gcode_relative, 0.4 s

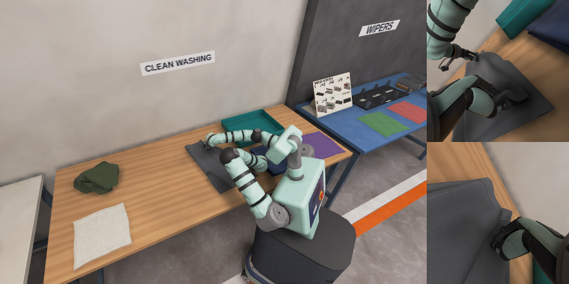R 731 -147 16, -8 -18 -98, 91 -41 0, 0, tips 12 45 95, 17 36 98, 4 40 95. L 401 -92 24, 0 0 -100, -98 22 0, 0, tips 14 -37 102, 17 -50 105, 1 -46 104. Base. Camera 33 744 1064, 45 -61 -65, -81 -58 -2

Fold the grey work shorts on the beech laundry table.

T1 G91 G1 X-0.2 Y-0.1 Z1.5 A0.0 B0.0 C0.0 S35.6
T1 M100 (thumb) 2.0 5.2 1.4
T1 M100 (index) -1.4 -2.9 -0.8
T1 M100 (middle) 0.4 -5.0 -1.4
